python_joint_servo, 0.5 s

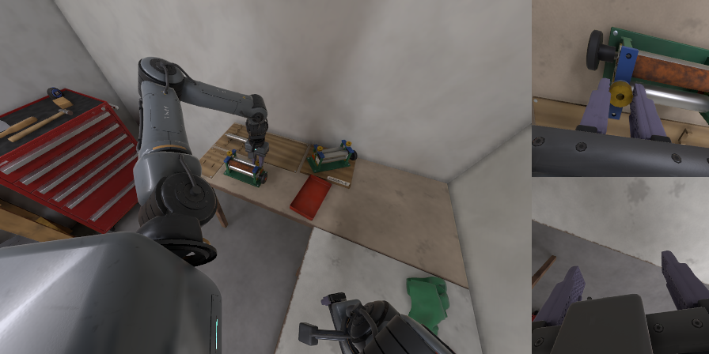R joints 135 0 -119 122 -43 25 -149, 319 24 243, 0 0 -100, 0 -100 0, 94. L joints 47 112 -76 103 -61 8 145, 217 651 123, 0 0 -100, -86 52 0, 26. Torso joints 643. Base. Head 82 52. Camera 171 74 754, 9 61 -79, 99 -14 0
right.servo_j([2.351, -0.004, -2.074, 2.123, -0.753, 0.430, -2.607])
right.gripper.move(0.094)
left.servo_j([0.817, 1.948, -1.324, 1.803, -1.057, 0.148, 2.525])
left.gripper.move(0.026)
torso.move(0.643)
base.move(0.000, 0.000, 0.000)
head.move(1.426, 0.912)

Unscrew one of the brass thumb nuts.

left.servo_j([0.854, 1.947, -1.343, 1.804, -1.075, 0.139, 2.904])
left.gripper.move(0.041)
head.move(1.424, 0.912)
